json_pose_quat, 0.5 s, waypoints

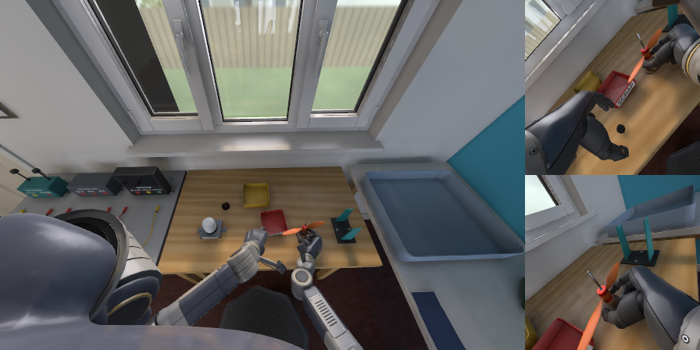R 433 -74 41, 72 45 -53, 53 -85 0, 19, tips 15 23 125, 15 70 126, 7 43 74, -10 40 66, -22 40 59. L 311 86 68, 0 0 -100, -100 -1 0, 80, tips 15 0 124, 23 -94 126, 6 -96 125, -10 -40 66, -22 -39 59. Base. Camera 105 21 786, 61 17 -78, 27 -96 0
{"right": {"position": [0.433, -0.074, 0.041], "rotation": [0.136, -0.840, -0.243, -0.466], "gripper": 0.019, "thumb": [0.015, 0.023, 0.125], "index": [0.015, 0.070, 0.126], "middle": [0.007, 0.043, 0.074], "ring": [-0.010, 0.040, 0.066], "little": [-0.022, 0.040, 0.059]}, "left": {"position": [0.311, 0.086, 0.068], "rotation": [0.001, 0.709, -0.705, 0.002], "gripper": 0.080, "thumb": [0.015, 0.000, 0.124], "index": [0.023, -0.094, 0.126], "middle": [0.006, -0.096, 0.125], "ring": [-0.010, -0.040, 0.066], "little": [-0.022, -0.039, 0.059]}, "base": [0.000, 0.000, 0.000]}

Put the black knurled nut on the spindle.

{"right": {"position": [0.433, -0.075, 0.041], "index": [0.015, 0.070, 0.125], "ring": [-0.010, 0.040, 0.065], "little": [-0.021, 0.040, 0.059]}, "left": {"position": [0.310, 0.086, 0.047], "rotation": [-0.004, 0.709, -0.705, 0.000], "gripper": 0.036, "thumb": [0.015, -0.022, 0.124], "index": [0.023, -0.072, 0.125], "middle": [0.006, -0.073, 0.125], "ring": [-0.010, -0.040, 0.065], "little": [-0.021, -0.040, 0.059]}}
